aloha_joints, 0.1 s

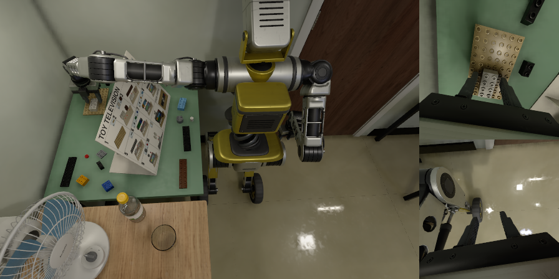R joints -50 0 12 118 10 -69 -21, 90 -281 521, 0 0 -100, 18 -98 0, 48. L joints 34 112 -77 74 -57 59 -43, 172 695 791, 1 0 -100, 2 -100 0, 48. Torso joints 306. Base. Camera -581 232 1677, 51 -6 -86, -6 -100 4
[0.594, 1.950, -1.340, 1.295, -0.994, 1.027, -0.759, 0.44, -0.872, 0.007, 0.203, 2.054, 0.171, -1.201, -0.372, 0.43, 0.306, 0.000, 0.000, 0.000]

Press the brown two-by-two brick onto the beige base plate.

[0.588, 2.002, -1.287, 1.323, -0.996, 1.080, -0.744, 0.44, -0.872, 0.007, 0.203, 2.053, 0.172, -1.200, -0.372, 0.43, 0.306, 0.000, 0.000, 0.000]
